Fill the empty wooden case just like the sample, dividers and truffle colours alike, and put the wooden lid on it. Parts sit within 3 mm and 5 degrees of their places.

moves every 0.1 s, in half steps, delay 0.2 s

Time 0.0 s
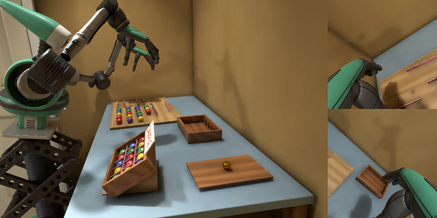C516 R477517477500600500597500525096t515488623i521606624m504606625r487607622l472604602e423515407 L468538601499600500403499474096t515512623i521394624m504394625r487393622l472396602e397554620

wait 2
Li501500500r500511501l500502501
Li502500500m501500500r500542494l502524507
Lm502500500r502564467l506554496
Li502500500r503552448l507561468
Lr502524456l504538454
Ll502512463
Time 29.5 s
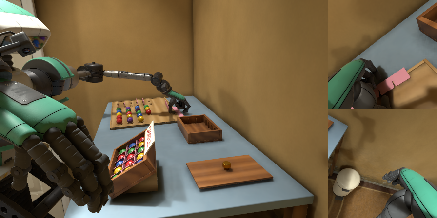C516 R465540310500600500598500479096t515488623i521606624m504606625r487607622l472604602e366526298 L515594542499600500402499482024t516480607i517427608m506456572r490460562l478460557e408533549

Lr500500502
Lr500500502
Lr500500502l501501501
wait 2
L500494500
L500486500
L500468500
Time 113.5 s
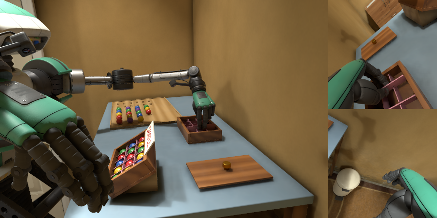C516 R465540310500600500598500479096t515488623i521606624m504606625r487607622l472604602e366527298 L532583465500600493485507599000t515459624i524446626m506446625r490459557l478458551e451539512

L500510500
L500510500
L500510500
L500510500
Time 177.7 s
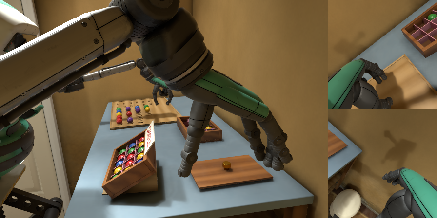C516 R519540319500600500598500522096t515488623i521606624m504606625r487607622l472604602e434527267 L491575537490599497402490482039t515480625i524426626m506426626r490460566l479461559e392537512

L434520579499500515500
L443522571499498513500
L458520555498498509500
L470516538
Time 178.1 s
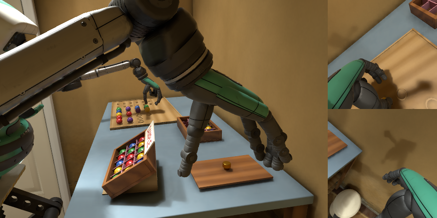C516 R519540319500600500598500522096t515488623i521606624m504606625r487607622l472604602e434526267 L477579553481598496404480482039t515480625i524426626m506426626r490460566l479461559e390536512

L484508518500500502500
hold
hold
hold
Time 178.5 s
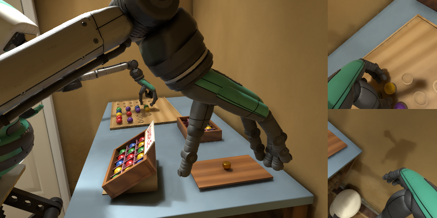C516 R519540319500600500598500522096t515488623i521606624m504606625r487607622l472604602e434526267 L472581559479598495404478482039t515480625i524426626m506426626r490460566l479461559e390536512

hold
L501514498
L501526498
L502534500
L502528500
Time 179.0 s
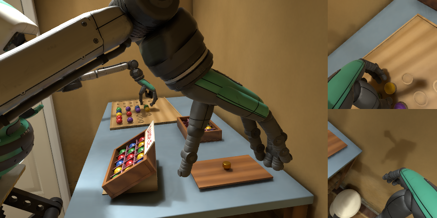C516 R519540319500600500598500522096t515488623i521606624m504606625r487607622l472604602e434526267 L473583558478598495404478482039t515480625i524426626m506426626r490460566l479461559e390537512

L500518500
hold
hold
hold
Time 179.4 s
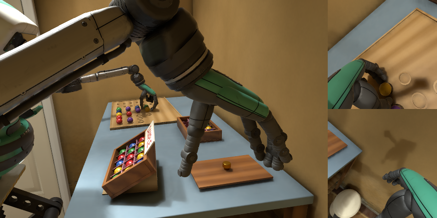C516 R519540319500600500598500522096t515488623i521606624m504606625r487607622l472604602e434526267 L473587558478598495404478482039t515480625i524426626m506426626r490460566l479461559e390538512

Lt500494500i500506500m500506500
Lt500492500i500508500m500508500
Lt500495499i500503499m500503499
Lt500499500i500502500m500502500
Lt500496500i500504500m500505500
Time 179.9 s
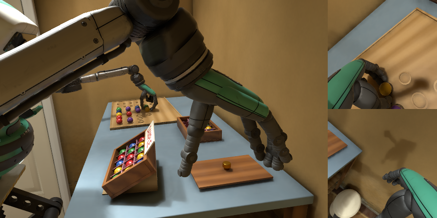C516 R519540319500600500598500522096t515488623i521606624m504606625r487607622l472604602e434526267 L473587558479598495404478482027t515474625i524432626m506432626r490460566l479461559e390538512

Lt500497500i500504500m500505500
Lt500496500i500504500
Lt500496499i499501500m500501499
Lt501494498i499501499m500502498r500500497l500500498
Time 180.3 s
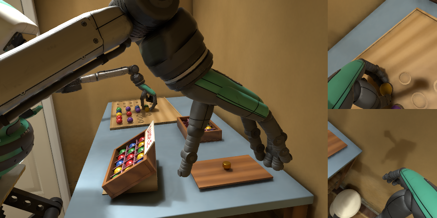C516 R519540319500600500598500522096t515488623i521606624m504606625r487607622l472604602e434526267 L473587558479598495404478482023t515473625i524435625m506435626r490460566l479461559e390538512

hold
L500492500t500494499i500503499m500505499r500500497l501500497
L500476500r500500497
L501460498i500504500l501499498
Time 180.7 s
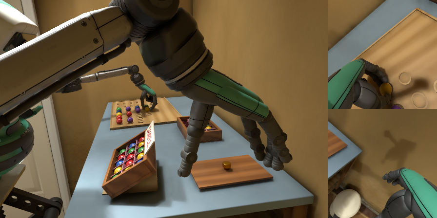C516 R519540319500600500598500522096t515488623i521606624m504606625r487607622l472604602e434526267 L473587558479598495404478482022t515472624i523435625m506434625r490460563l479461558e390538512

L501446496m500503499r500499498l500499498
L511446475
L528454446500502502500
L543468420e506490499
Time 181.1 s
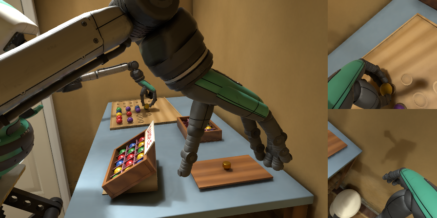C516 R519540319500600500598500522096t515488623i521606624m504606625r487607622l472604602e434526267 L474578557479598495404478482022t515472625i524436626m506435626r490459560l479460555e390536512

L552480406500502500500t500493498m500504499r500499499
L551488402t501492498l500499499
L553492401r500499498l500499498
L553492401498502500500m500505498
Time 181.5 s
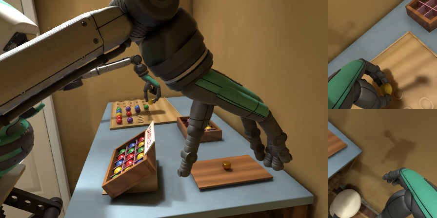C516 R519540319500600500598500522096t515488623i521606624m504606625r487607622l472604602e434526267 L482573542478598496404478483022t515472624i524436626m506435626r490459560l479460554e392535512

L553494401
L553496401
L553498401500502500500e543500484
L553500401e547498481
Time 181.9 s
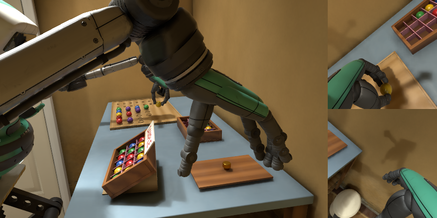C516 R519540319500600500598500522096t515488623i521606624m504606625r487607622l472604602e434526267 L493572522478597496404478484022t515472624i524436626m506435626r490458558l478459553e400536510

L553500401500502500500
L553504401
L552506399500502500500
L553508401
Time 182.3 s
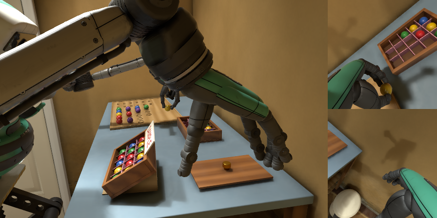C516 R519540319500600500598500522096t515488623i521606624m504606625r487607622l472604602e434526267 L504572502478597496404477485022t515472624i524436626m506435626r490458558l478459553e410537505

L553510401500502498500
L550512406e556498458
L545514413500502500500
L537512430
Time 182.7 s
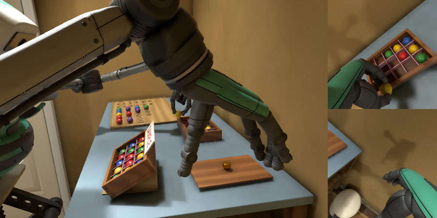C516 R519540319500600500598500522096t515488623i521606624m504606625r487607622l472604602e434526267 L515574482478597497404478486022t515472624i524436626m506435626r490458558l478459553e422538497

L527512448
L515510470500500498500
hold
L501500498
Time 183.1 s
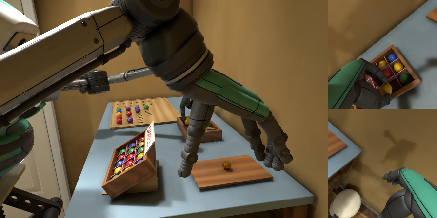C516 R519540319500600500598500522096t515488623i521606624m504606625r487607622l472604602e434526267 L522577469478597497404477486022t515472624i524436626m506435626r490458558l478459553e429538491

hold
L500498500
L498504500
L499512502
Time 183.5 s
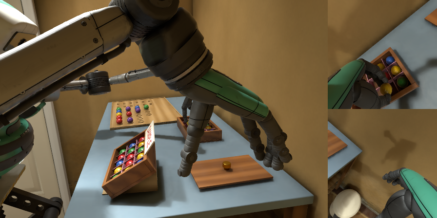C516 R519540319500600500598500522096t515488623i521606624m504606625r487607622l472604602e434526267 L523577468478598497403478486022t515472624i524436626m506435626r490458558l478459553e429538490

L499518502
L500520502
L500516500
hold
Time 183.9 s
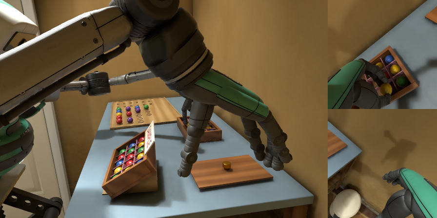C516 R519540319500600500598500522096t515488623i521606624m504606625r487607622l472604602e434526267 L523580468478598497403478486022t515472624i524436626m506435626r490458558l478459553e429539491

hold
hold
Lt500496499i500502499m500502499
L498496500t500499500i500501500m500501500
Lt500501500i500499500m500499500
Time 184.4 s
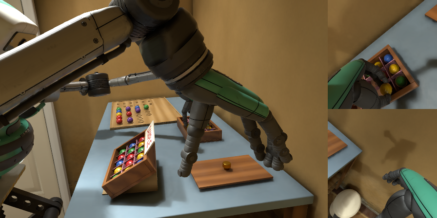C516 R519540319500600500598500522096t515488623i521606624m504606625r487607622l472604602e434526267 L523581468478598497403478486022t515472624i524436626m506435626r490458558l478459553e429540491

Lt500502500i500498500m500498500
Lt500502500i500497500m500497500
L500496500t500503500i500497500m500497500
L500482500t500506500i500492500m500493500r500500502l500501502
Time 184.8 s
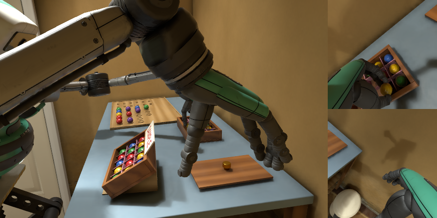C516 R519540319500600500598500522096t515488623i521606624m504606625r487607622l472604602e434526267 L523581468478598497403478486025t515474625i524434626m506433626r490458558l478459553e429540491

L494468501t500505500l500501504
L469468516501500496500i500496500r500503504
L438478533502500491500r500502504l500500503
L413486549501498487500e405500578
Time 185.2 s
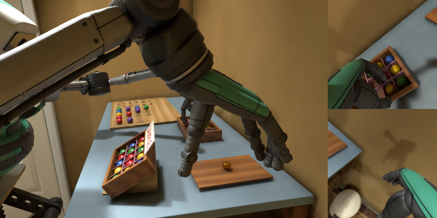C516 R519541319500600500598500522096t515488623i521606624m504606625r487607622l472604602e434526267 L521576469479598497403479487038t515479625i524426626m507426626r490459561l478460556e427538493

L400488556501498485500r500500502l500500502
L394492558503498485500m500501500r500500502
L394492556503498485500r500500502
L394494556503498485500
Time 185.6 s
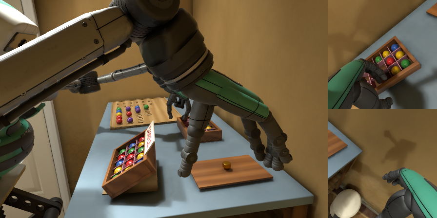C516 R519540319500600500598500522096t515488623i521606624m504606625r487607622l472604602e434527267 L502574479490599499402490485038t515480625i524427626m507426626r490460564l478460558e405538508

L394496558503498485500l501501501
L394500558501498485500
L394504556501498485500
L394508556503498485500
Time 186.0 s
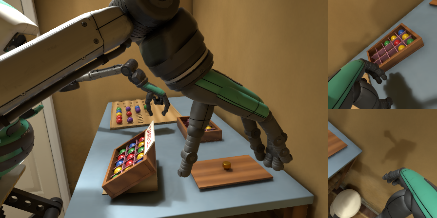C516 R519540319500600500598500522096t515488623i521606624m504606625r487607622l472604602e434527267 L484573489500600501401500484038t515480625i524427626m506427626r490460566l478461559e376534514

L394510556503498485500
L394512558501498485500e359450449
L398514557501500485500e372458438
L405518551501500485500e392466433
